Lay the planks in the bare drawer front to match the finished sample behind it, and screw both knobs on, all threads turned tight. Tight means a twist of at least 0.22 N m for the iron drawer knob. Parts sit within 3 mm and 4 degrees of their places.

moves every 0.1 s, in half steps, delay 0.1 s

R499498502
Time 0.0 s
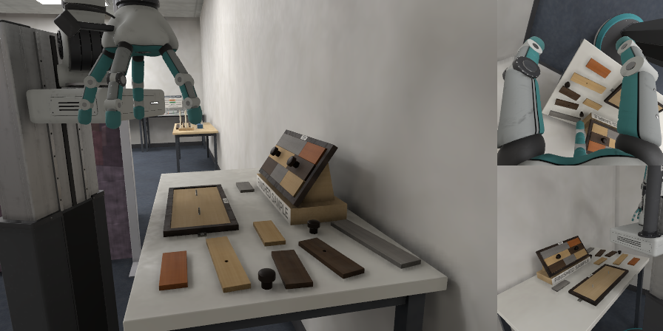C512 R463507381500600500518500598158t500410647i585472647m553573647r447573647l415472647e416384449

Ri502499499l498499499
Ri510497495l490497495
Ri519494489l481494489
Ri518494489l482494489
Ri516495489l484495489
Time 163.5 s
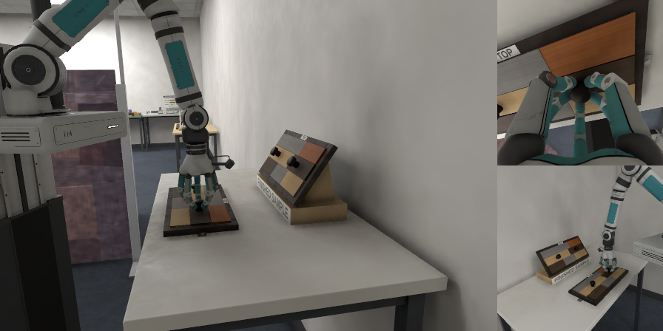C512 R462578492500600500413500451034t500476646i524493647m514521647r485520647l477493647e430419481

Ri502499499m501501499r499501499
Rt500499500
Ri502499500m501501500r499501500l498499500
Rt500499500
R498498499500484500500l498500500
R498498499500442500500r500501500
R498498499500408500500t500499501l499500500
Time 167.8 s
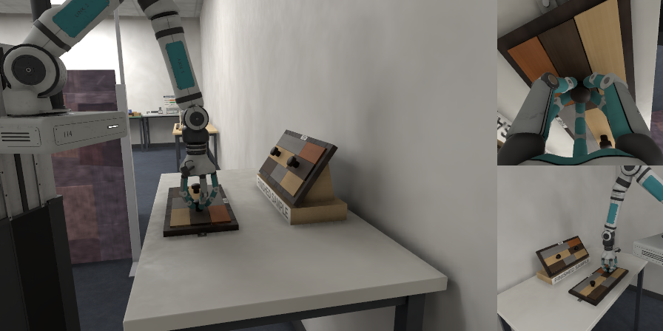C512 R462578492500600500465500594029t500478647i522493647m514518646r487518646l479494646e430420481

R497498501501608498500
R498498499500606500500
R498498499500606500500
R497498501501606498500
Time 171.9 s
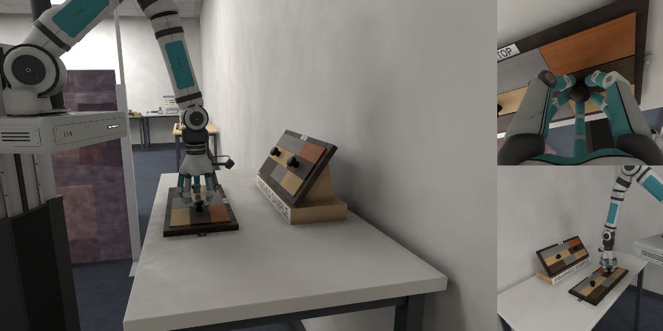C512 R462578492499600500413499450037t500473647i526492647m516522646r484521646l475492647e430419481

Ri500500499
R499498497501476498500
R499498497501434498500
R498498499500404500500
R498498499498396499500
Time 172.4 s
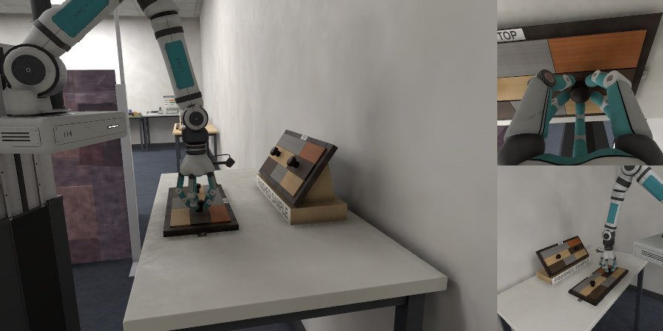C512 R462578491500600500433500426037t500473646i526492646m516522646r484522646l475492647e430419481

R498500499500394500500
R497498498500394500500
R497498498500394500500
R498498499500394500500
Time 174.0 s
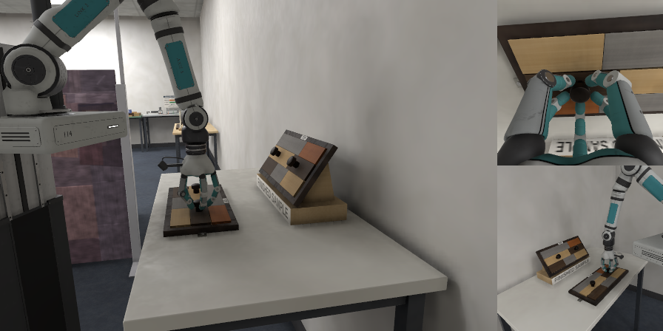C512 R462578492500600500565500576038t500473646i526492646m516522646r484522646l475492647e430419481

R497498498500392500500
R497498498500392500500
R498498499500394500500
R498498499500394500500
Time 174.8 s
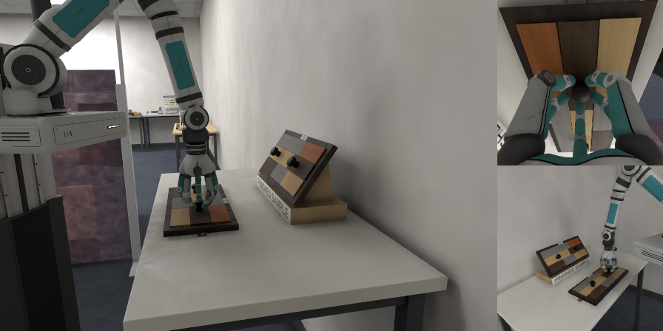C512 R462578492499600500422500563038t500473646i526492646m516522646r484522646l475492647e430419481

R498498499500394500500t500505500i496501500m498497500r503496500l505501500
R498498499500412500500
R498498499500490500500t500505500i496501500m498497500r503496500l505502500
R497498498500566500500t500500499i500499500m499499500r501500500l505502500
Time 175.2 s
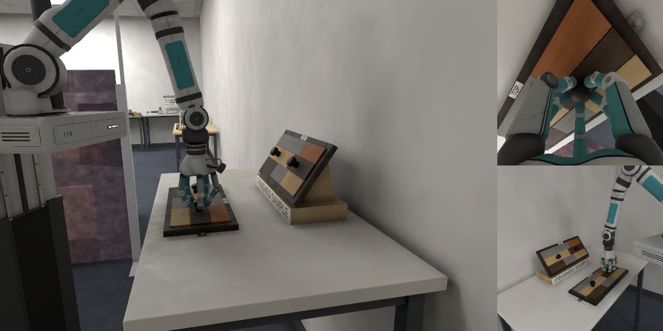C512 R462578492500600500400500503032t500477647i523493647m514520646r486519647l478493647e430419481

R497498498500600500500t500503498i496501498m498497498r503496497l504501497
R497500498500608500500t500506497i492504496m494493496r505492495l508502495
R498500496500608500500t500507497i491505496r504491496l509501495
R497498498500606500500
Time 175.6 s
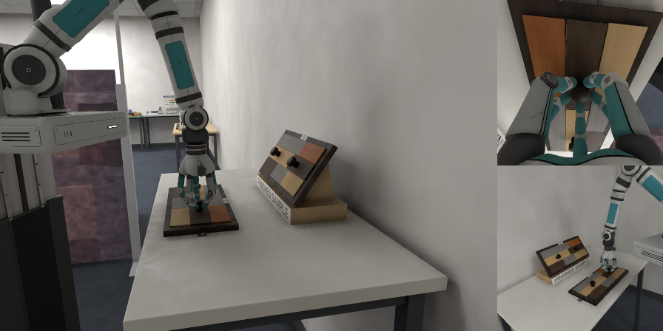C512 R462578492500600500427500569029t500478646i522492646m514518646r488518646l479494646e430419481

R498498499500606500500i493504497l509501496
R498498499500608500500m496494497
R498498499500608500500
R498498499500606500500
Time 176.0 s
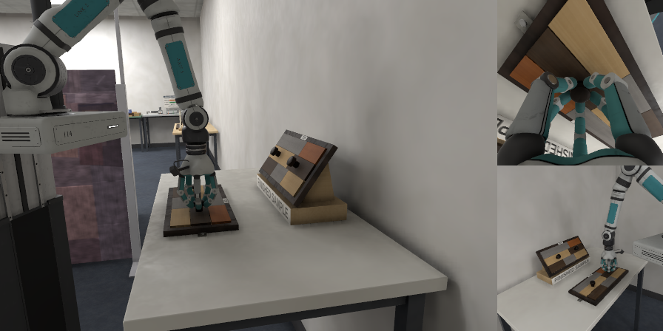C512 R462578492500600500498500600029t500478646i522493646m513519646r487518646l479493646e430419481

R498498499500606500500
R498498499500606500500
R498498499500608500500
R498498499500608500500
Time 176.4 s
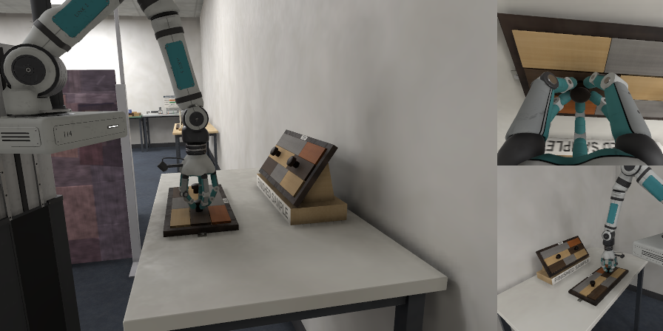C512 R462578491500600500570500572029t500478646i522493646m513518646r487518646l479493646e430419481

R498498499500606500500
R498498499501606498500
R498498499501608498500
R498496499500608500500i493504496l510500496
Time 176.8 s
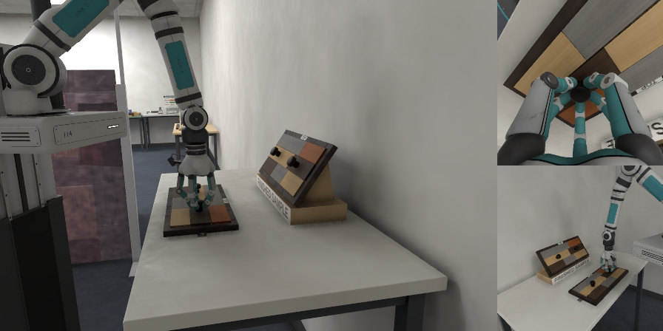C512 R462578491500600500600500500029t500478646i522493646m513518646r487518646l479493646e430419481

R498496499500606500500
R498498499500606500500
R498498499500606500500
R498496499500606500500
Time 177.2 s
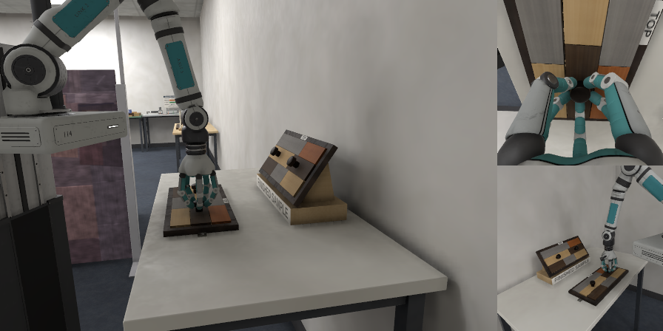C512 R462579491500600500570500429029t500478646i522493646m513518646r487518646l479493647e430420481

R498496499501608498500
R498498499501608498500
R498496499500606500500
R498496499500606500500
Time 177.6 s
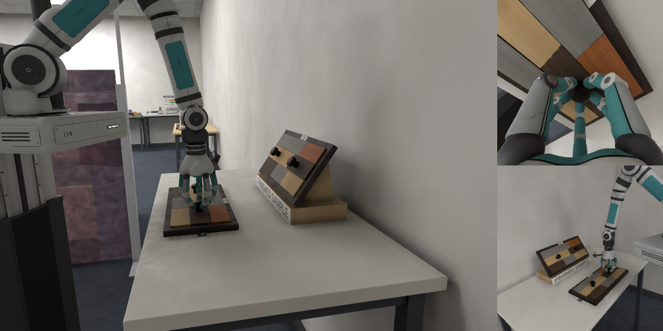C512 R462579492500600500498500400029t500478646i522493646m513519646r487518646l479493647e430419481

R498498499500606500500
R498496499501608498500
R498496499500606500500
R499496497500574500500
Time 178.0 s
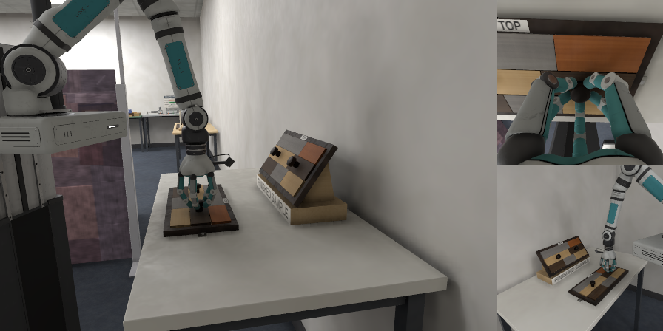C512 R462578492500600500427500431029t500478646i522493646m513519646r487518646l479493647e430419481

R499496497500532500500
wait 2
Rt500504498i495502498m498496498r503495497l507501497
R498498499t500501500i499500500m500499500r501499500l502500500
Rt500499500i501500500m500501500r500501500l499500500
Rm500501500
Rt500499500i501500500m501501500r499500500
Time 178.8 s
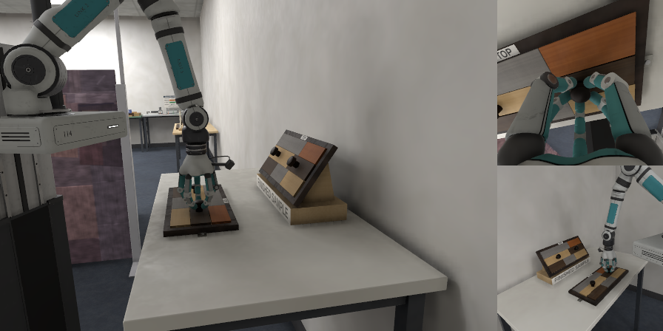C512 R462578492499600500413500451031t500477647i523493646m513520646r486519647l478493647e430420481

Rt500499500i501500500r499501500l499499500
Rt500498500i502499500m502501500r498502500l498499500
hold
Rm501501500l498499500
Rt500499500l498499500
Rt500499500r500501500
Rt500499500i501500500
R498498499500488500500
R498498499500450500500m501500500
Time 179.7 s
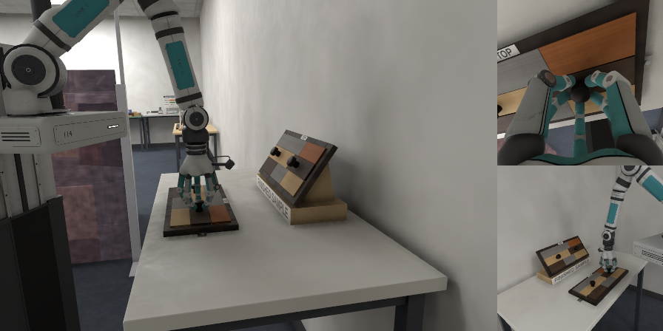C512 R462578492499600500413500450037t500474646i525492646m515521646r484522647l474491647e430420481

R498498499500414500500
R497498498501398498500
R497498498501396498500
R497498498500396500500
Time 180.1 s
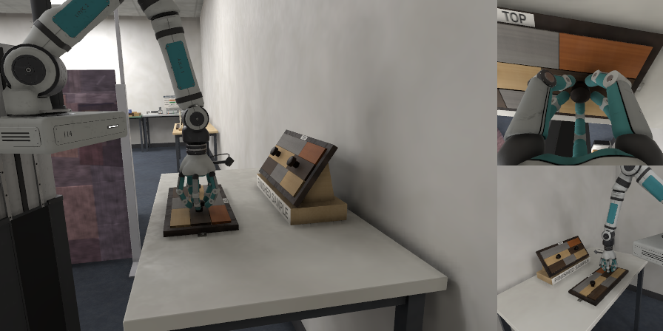C512 R462578492500600500451500413038t500473646i526492646m516521646r484522647l474491647e430420481

R498498499500396500500
R498500499500398500500
R498498499500398500500
R498498499500396500500
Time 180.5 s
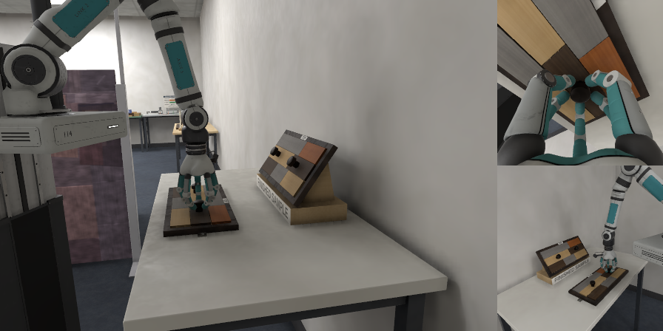C512 R462579492500600500525500403038t500473646i526492646m516521646r484522647l474491647e430420481

R498498499500396500500
R498498499500396500500
R498498499500396500500
R499498497500396500500
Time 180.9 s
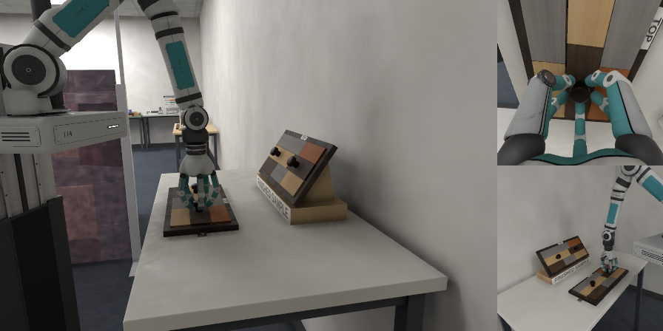C512 R462579492500600500586500449038t500473646i526492646m516521646r484522647l474491647e430420481

R497498498500396500500
R497498498500398500500
R498498499500398500500
R498498499500396500500
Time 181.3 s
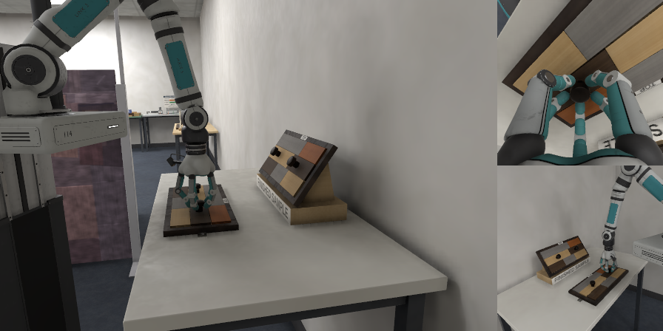C512 R462578492500600500597500523038t500473646i526492646m516521646r484522647l474491647e430419481

R498498499500396500500
R498498499500396500500
R498498499500396500500
R497500498500396500500
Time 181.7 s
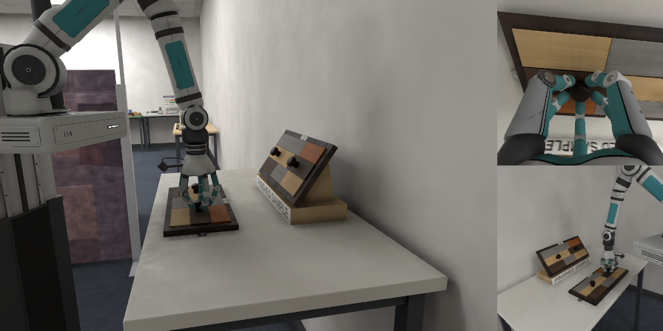C512 R462578492500600500553500585038t500473646i526492646m516521646r484522647l474491647e430419481

R497500498500398500500
R498498499500398500500
R498498499500396500500
R498498499500396500500
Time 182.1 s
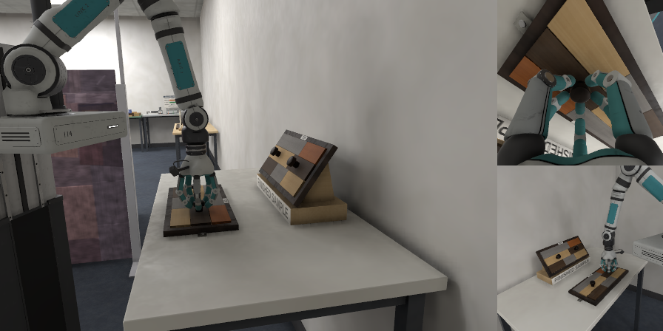C512 R462579492500600500480500598038t500473646i526492646m516521646r484522647l474491647e430420481

R497498498500396500500
R498498499500396500500t500501500i499500500m499500500r501498499l502501499
R498498499500396500500t500505500i496501500m497497500r503495499l506502499
R498498499501402498500r503496500
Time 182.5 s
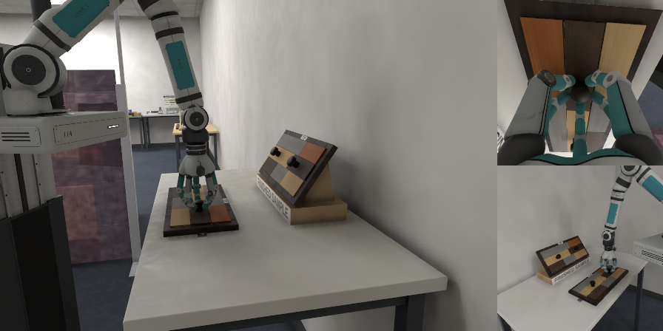C512 R462579492500600500417500556037t500474646i526492646m516521646r484522647l474491647e430420481

R497498498501466498500t500505500i496501500m497496500r503496500
R497498498500548500500t500499500i498500500m500499500r500501500l504502500
R497498498500592500500t500504498i495501498m497496498r504496497l505502498
R497498498500604500500t500508496i490504495m493491495r507491495l510503495
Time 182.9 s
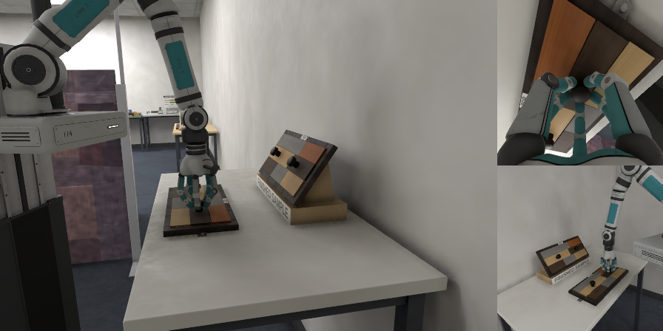C512 R462578492500600500406500535031t500477647i523492647m514519647r486519647l478493647e430419481

R497498498500604500500t500512494i486506492m490488492r509486492l515504491
R497498498500604500500
R497498498500604500500i487506493l514503492
R498498499500604500500r508488493
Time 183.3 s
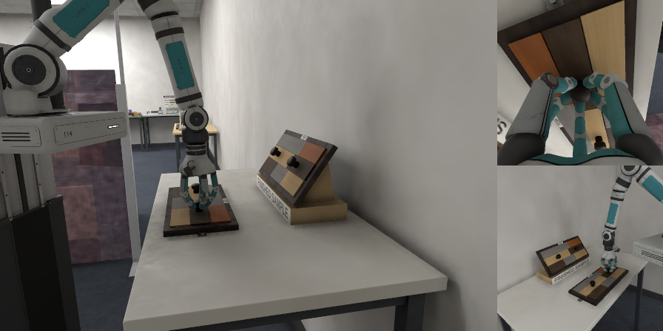C512 R462579492500600500457500590028t500478646i521492646m513518646r487517646l480494646e430420481

R498498499500604500500t500510495
R498496499500604500500
R498496499501604498500
R498498499501604498500
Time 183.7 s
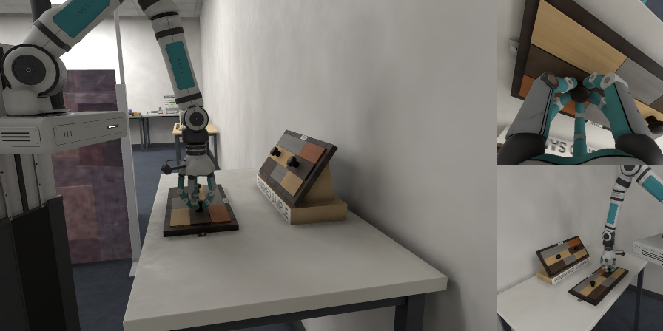C512 R462579491500600500532500595028t500478646i521493646m513518646r487517646l480493646e430420481

R498498499500604500500
R498496499500604500500
R498496499500604500500
R498496499501602498500
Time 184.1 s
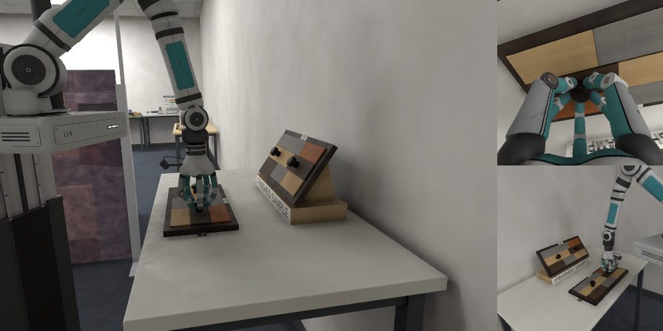C512 R462579491500600500589500545028t500478646i521493646m513518646r487517646l480493646e430420481

R498496499501596498500i488507493l515502492
R498496499500588500500
R500496500500582500500
R500496500501580498500
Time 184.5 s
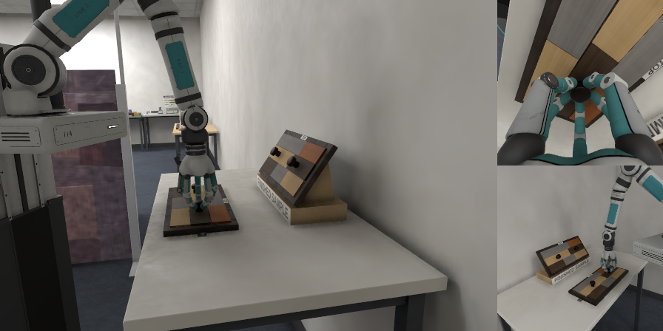C512 R462579491500600499597500476028t500478646i521492646m514518646r487518646l480493646e430420481

R500496500501580498500m490490493
R500496500501580498500i489509493m488491493r505486492l515500492
R500496500500556500500
Ri490511494m486493493r502484493l516497493
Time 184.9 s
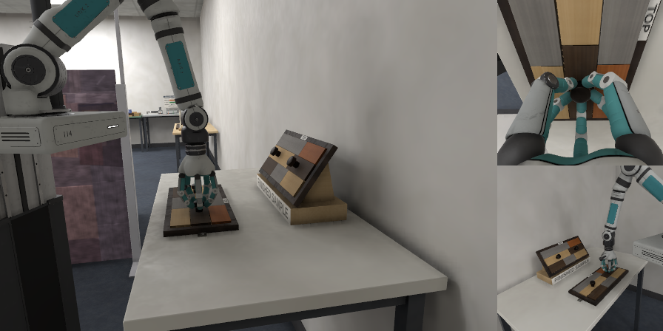C512 R462579491500600500567500426028t500478646i520491646m516516646r490519646l479496646e430420481

hold
R498496499501502498500i490512494r501483493l517495493
Ri491512494m485494493l517495492
hold
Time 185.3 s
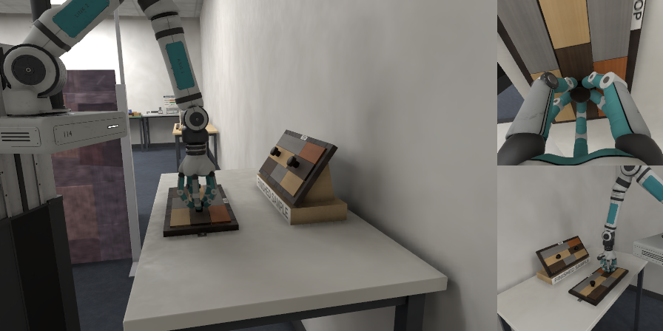C512 R462579492500600500560500420028t500478646i520491646m515516646r489519646l479495646e430420481

hold
Rr501483492l517495492
hold
hold
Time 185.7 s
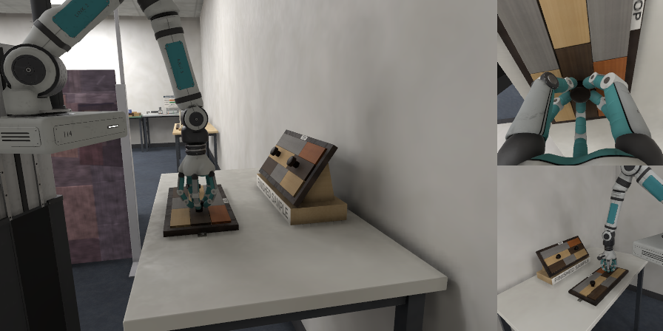C512 R462579492500600500560500420028t500478646i521493646m514517646r488518646l479494646e430420481

hold
R498498499500500500500i490506494m491492494r505487493l514500493
Rt500504498i496504498m495497498r501493497l507499497
R498498499500500500500t500499500i500500501m500500501r500501500l500501500
